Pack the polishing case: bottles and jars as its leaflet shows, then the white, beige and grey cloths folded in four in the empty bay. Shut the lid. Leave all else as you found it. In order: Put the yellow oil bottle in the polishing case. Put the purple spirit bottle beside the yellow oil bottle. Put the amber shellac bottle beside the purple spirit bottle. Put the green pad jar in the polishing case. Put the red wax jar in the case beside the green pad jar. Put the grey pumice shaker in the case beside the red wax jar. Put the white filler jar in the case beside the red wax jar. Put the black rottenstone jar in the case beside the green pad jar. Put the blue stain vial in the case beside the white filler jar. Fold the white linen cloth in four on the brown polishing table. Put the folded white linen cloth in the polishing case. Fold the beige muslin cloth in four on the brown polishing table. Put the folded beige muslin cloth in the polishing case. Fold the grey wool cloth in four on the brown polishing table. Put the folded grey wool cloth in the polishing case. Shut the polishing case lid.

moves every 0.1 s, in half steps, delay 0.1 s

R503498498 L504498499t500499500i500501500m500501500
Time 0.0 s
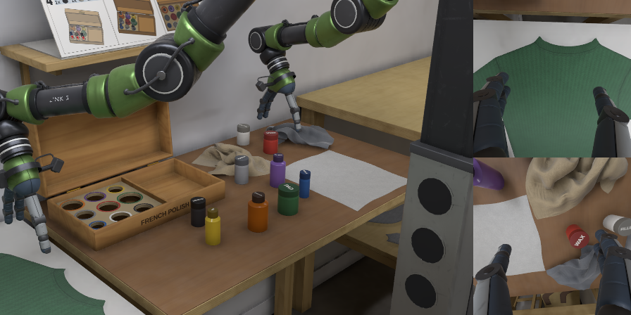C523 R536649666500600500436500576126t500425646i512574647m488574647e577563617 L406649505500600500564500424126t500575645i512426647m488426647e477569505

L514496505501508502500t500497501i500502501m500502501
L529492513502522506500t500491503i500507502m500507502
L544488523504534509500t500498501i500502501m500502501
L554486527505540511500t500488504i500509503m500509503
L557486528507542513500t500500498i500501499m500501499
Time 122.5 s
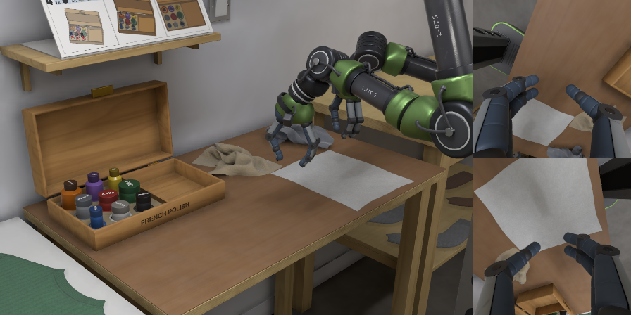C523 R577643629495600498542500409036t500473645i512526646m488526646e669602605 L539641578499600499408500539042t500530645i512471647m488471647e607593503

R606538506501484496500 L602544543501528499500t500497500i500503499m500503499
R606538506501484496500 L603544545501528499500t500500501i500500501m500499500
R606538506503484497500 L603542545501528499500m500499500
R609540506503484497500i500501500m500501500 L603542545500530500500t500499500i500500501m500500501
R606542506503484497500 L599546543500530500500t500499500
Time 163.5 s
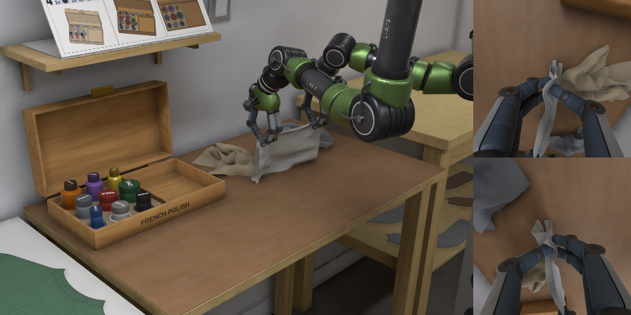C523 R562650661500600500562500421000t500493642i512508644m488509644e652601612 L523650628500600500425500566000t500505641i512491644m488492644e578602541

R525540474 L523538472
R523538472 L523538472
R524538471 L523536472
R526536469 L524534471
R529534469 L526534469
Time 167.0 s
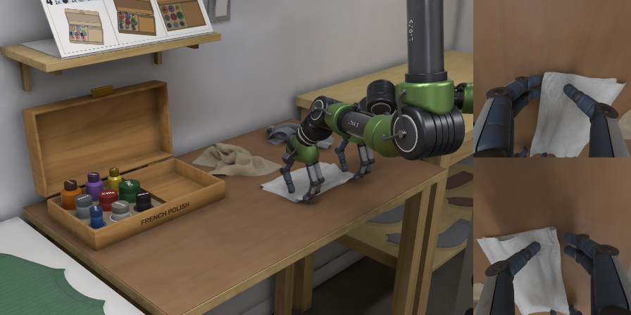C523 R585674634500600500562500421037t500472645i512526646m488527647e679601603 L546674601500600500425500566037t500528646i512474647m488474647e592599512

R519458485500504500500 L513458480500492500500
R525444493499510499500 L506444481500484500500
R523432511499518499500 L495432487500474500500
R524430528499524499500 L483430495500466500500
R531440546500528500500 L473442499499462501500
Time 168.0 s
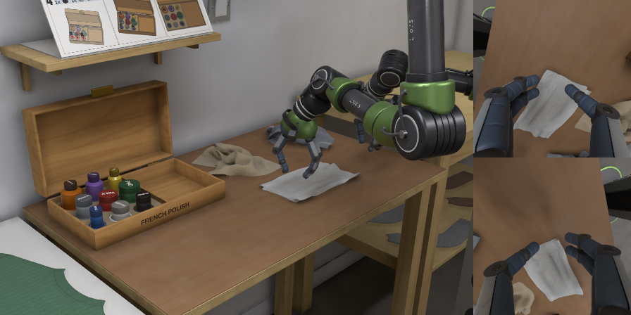C523 R597656644500600500538500408040t500471646i512528646m488528647e685600599 L541656597500600500407500536039t500529646i512472647m488473647e592599511

R559488572501534499500 L470494500500460500500
R559488572501534499500 L470494500500460500500
R556488569501532499500 L473494499499462501500
R552490562501530499500 L474494498499464501500
R543490554503526500500 L479494499499470501500
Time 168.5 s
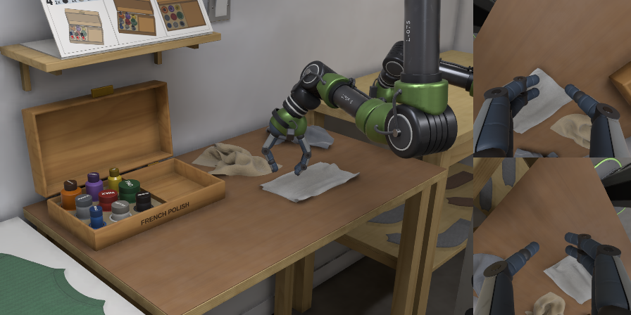C523 R609653660500600499514499401040t500471646i512528646m488528647e683600594 L535655597500600500400500508039t500529646i512472647m488473647e590600518

R535492541503520500500 L483496498500476500500
R522494526501514499500 L490498499500486500500
L496498499
R504498504
hold
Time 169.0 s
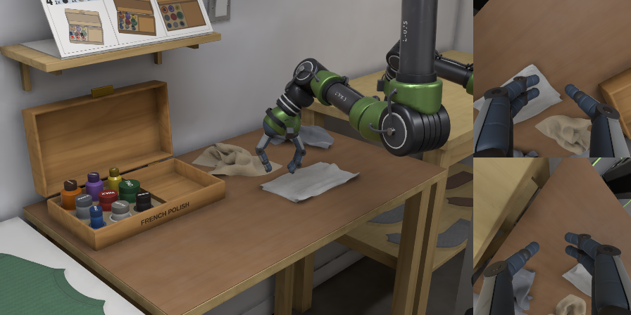C523 R616652668500600500500500400040t500471646i512528646m488528647e680600594 L532655597500600500400500492039t500529646i512472647m488473647e588601522

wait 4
L503498497
hold
hold
hold
L513506515500488500500t500501500i500499500m500499500
L525512532500478500500t500502500i500498500m500498500
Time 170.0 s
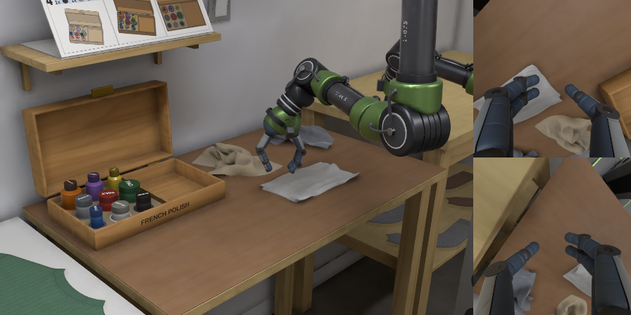C523 R616652668501600500500500400040t500471646i512528646m488528647e680601594 L532654597500600500400500492039t500529646i512472647m488473647e588601522

L537520551500468500500
L543522559500464500500t500502500i500498500m500497500
L547524563500460500500
L549524565500460500500t500502500i500498500
L549524565500460500500
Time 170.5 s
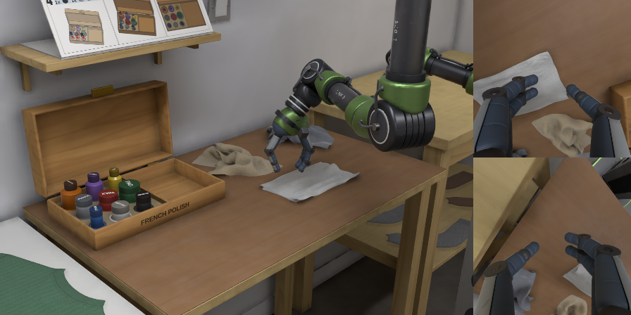C523 R616652668501600500500500400040t500471646i512528646m488528647e680601594 L539658607500600500404500471044t500531646i512470647m488470647e583602530

L549524565500460500500t500502500i500498500m500498500
L547524563500460500500
L546526562501460499500
L541536555501466499500i500499500
L536546547501476499500
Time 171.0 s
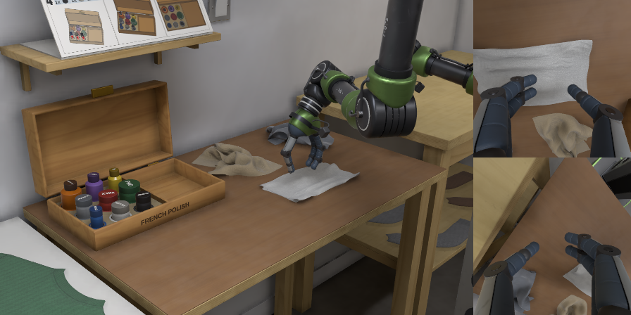C523 R616652668501600500500500400040t500471646i512528646m488528647e680601594 L549664621499600500417499444048t500533646i512468647m488468647e580602546

L527552533500486500500
L516550521
L512544511
L506532505
L504520501
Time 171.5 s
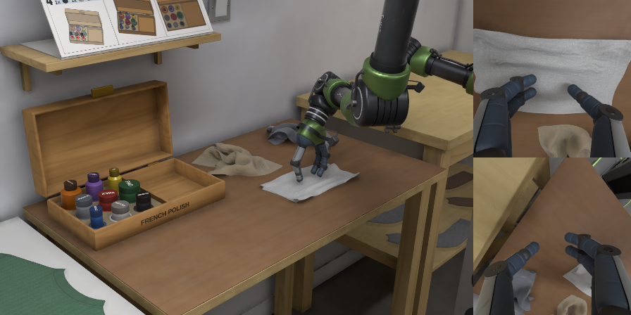C523 R616652668501600500500500400040t500471646i512528646m488528647e680600594 L554674628499600500424499435049t500533646i512467647m488468647e579600556

hold
Lm500498500
Lt500497499i500502500m500502500
Lt500493498i500504499m500504499
Lt500490498i500507499m500507499
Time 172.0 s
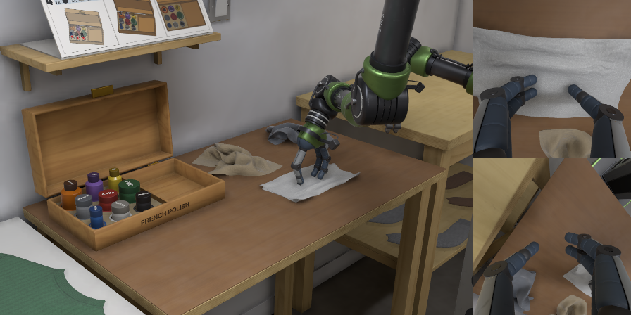C523 R616652668501600500500500400040t500471646i512528646m488528647e680600594 L555676629500600500424500435048t500534646i512469646m488469646e579599557

Lt500491498i500507499m500507499
Lt500488497i500510498m500510498
Lt500491498i500508499m500508499
Lt500492498i500508499m500508499
Lt500497500i500504500m500504500
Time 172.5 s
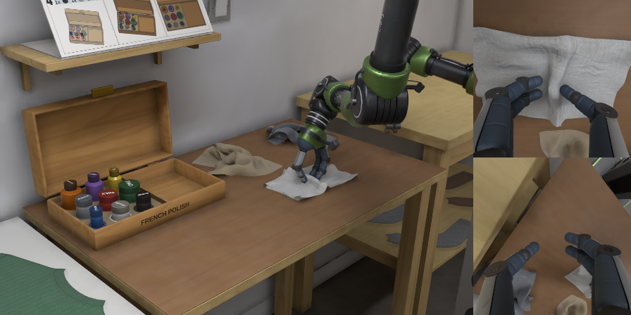C523 R616652668501600500500500400040t500471646i512528646m488528647e680601594 L555676629500600500424500435023t500519642i512479644m488479644e579600557

Lt500499501i500502501m500503501
Lt500502502i500500502m500500502
Lt500499501i500502501m500502501
Lt500499501i500501501
Lt500494498i500505499m500505499
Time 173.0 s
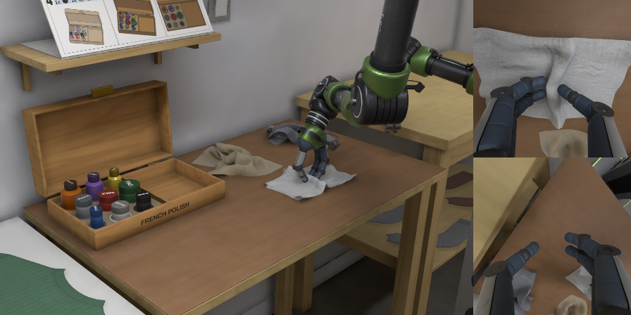C523 R616652668501600500500500400040t500471646i512528646m488528647e680600594 L555676629500600500424500435016t500517643i512483645m488483645e579600557

Lt500494498i500505499m500505499
Lt500489496i500509498m500509498
Lt500490497i500508498m500508498
Lt500485493i500513496m500514495
Lt500487494
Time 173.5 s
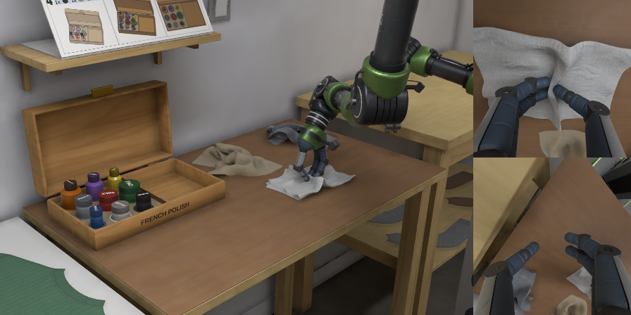C523 R616652668501600500500500400040t500471646i512528646m488528647e680601594 L555676629500600500424500435003t500509641i512490643m488487644e579600557

Lt500488494i500512495m500512495
Lt500489495i500511496m500511496
Lt500485492i500514494m500514494
Lt500484491i500515493m500515493
Lm500516493
Li500515493
hold
Lt500483491i500516493
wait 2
L500490497m500516492
L500480497500502500500t500482490
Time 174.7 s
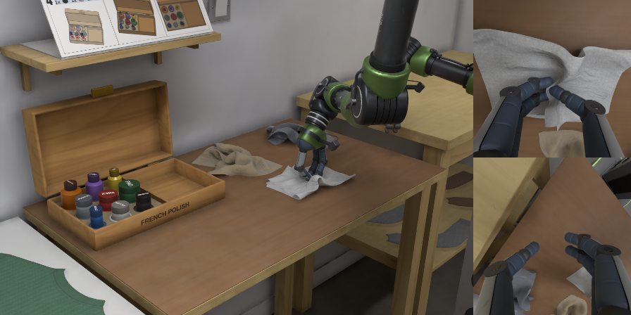C523 R616652668501600500500500400040t500471646i512528646m488528647e680600594 L555676628500600500424500435000t500504640i512493644m488494644e579600557

L501468499i500517492m500517492
L501460499500504500500
L501456499
L500456497
L500456497500502500500
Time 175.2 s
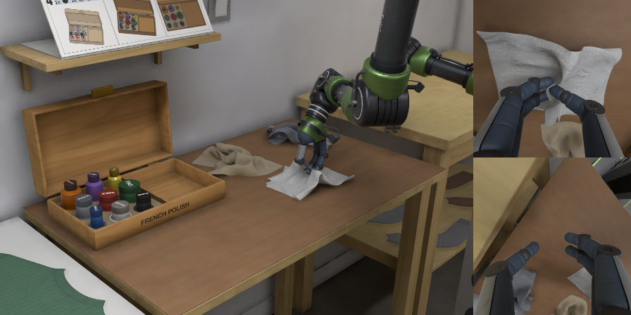C523 R616652668501600500500500400040t500471646i512528646m488528647e680601594 L555670628500600500423500437000t500504641i512493644m488494644e579600555

L497456497501504499500t500481489
L496456496503506497500
L496456496504510496500
L494456495505512494500i500518491m500518491
L493456493504514493500
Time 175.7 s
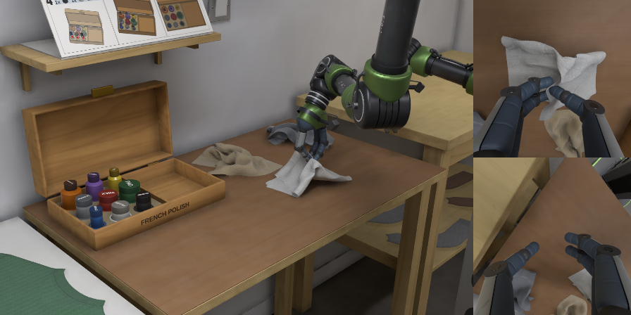C523 R616652668501600500500500400040t500471646i512528646m488528647e680600594 L554661628501600501421502439000t500504641i512493644m488494644e579600553

L493458493505516491500
L491458492505516491500
L491458492507516493500
L491458492507516493500
L490460493507514493500
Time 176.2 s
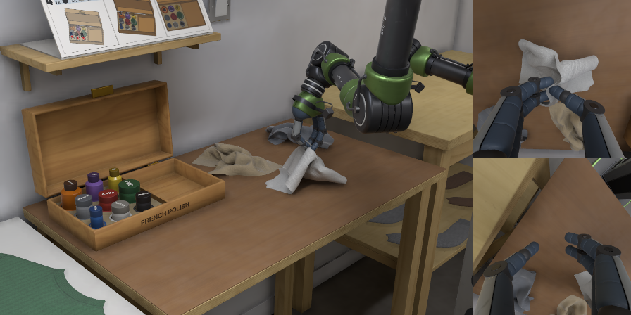C523 R616652668501600500500500400040t500471646i512528646m488528647e680600594 L552652627507600505415509448000t500504641i512493644m488494644e579601549

L491464495505512494500
L494476495504510496500
L498486496
L500494497500502500500
hold
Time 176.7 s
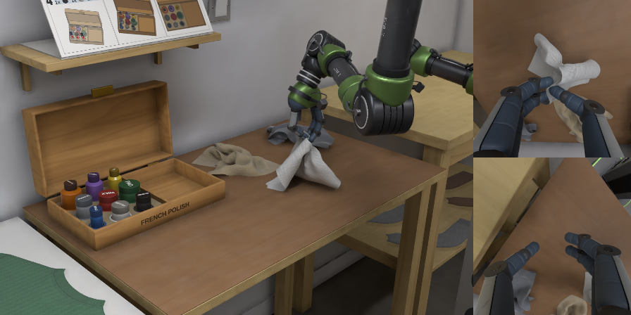C523 R616652668501600500500500400040t500471646i512528646m488528647e680601594 L551646626512599507411514456000t500504641i512493644m488494644e579601547

hold
hold
hold
hold
hold
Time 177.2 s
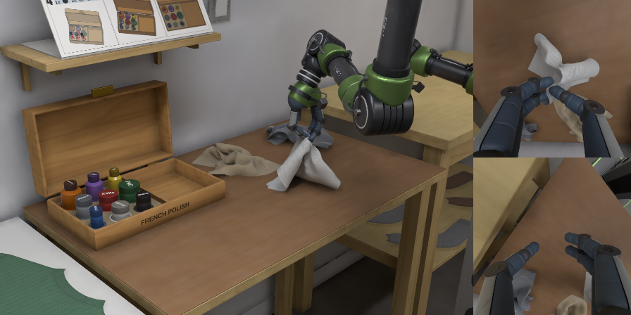C523 R616652668501600500500500400040t500471646i512528646m488528647e680600594 L551646626511599507411513456000t500504641i512493644m488494644e579601547

hold
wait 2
L509504487499506501500
L519510474497510506500
L528514461495516509500
L532516454493520513500
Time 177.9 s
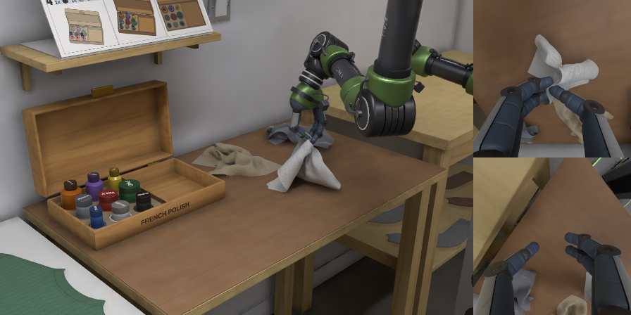C523 R616652668501600500500500400040t500471646i512528646m488528647e680600594 L553647624510599506409511459000t500504641i512493644m488494644e580602545

L534520449492522514500
L535524451493522513500
L534530452496520510500
L532534454497518506500
L530538454499516504500
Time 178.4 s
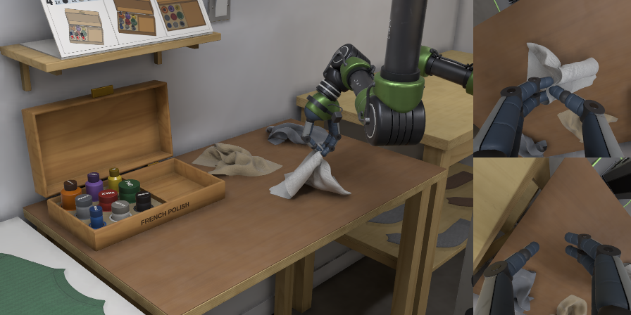C523 R616652668501600500500500400040t500471646i512528646m488528647e680601594 L559652614501600500404501473000t500504641i512493644m488494644e582602534

L528540455499514501500
L528542458500514500500
L527544459500514500500
L528546458500514500500
L527544459501512499500
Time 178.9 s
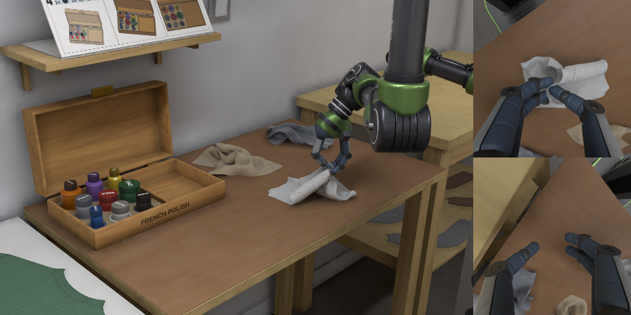C523 R616652668501600500500500400040t500471646i512528646m488528647e680601594 L565661606500600500401500484000t500504641i512493644m488494644e582602524

L524540465501512499500
L522532468500510500500
L516518477t500487493i500512494m500512494
L512504481t500502501i500500499m500500499
L509492487t500512504i500492502m500491502
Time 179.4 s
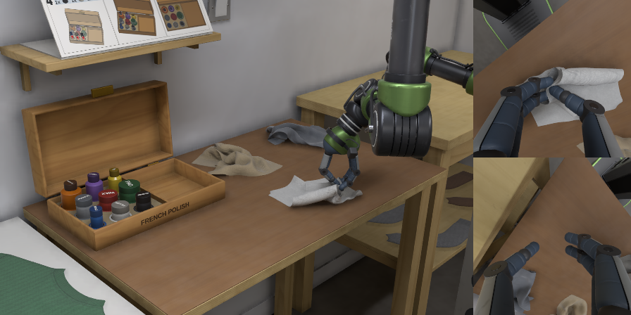C523 R616652668501600500500500400040t500471646i512528646m488528647e680601594 L569668599500600500400500491000t500504641i512493644m488494645e581600516

L510488490t500514505i500491502m500490502
L508488491t500518504i500486502m500486502
L507488490t500507501i500493501m500494501
L508488488t500508500i500491500m500492500
L510486490t500503500i500496500m500496500
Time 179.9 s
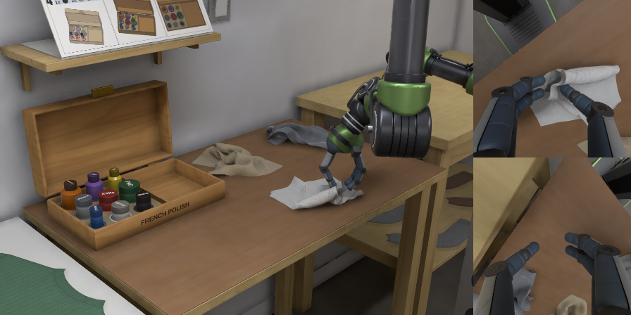C523 R616652668501600500500500400040t500471646i512528646m488528647e680601594 L571666597500600500400500491023t500521646i512481647m488481647e580600514

L510486490t500508500i500492500m500492500
L507484490
L497472489t500504500
L487454488
L468438487
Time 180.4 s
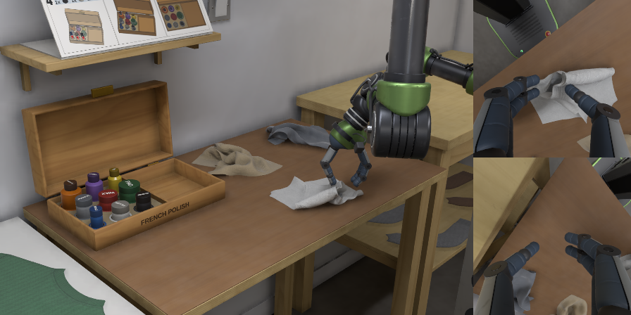C523 R616652668501600500500500400040t500471646i512528646m488528647e680601594 L572662595500600500400500491039t500529646i512472647m488473647e579599512

L453432486500502500500
L429444488500504500500
L411460490500506500500
L396476494500506500500
L389484495500506503500
